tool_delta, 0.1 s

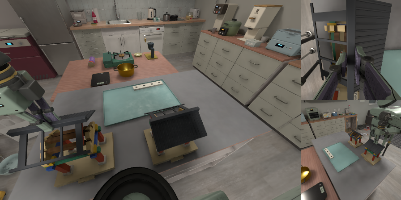R -299 268 177, -2 100 1, -26 -1 96, 13. Base. Camera 1338, 0 70 72, 100 0 0

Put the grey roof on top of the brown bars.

R486493516500499498494 B500500500
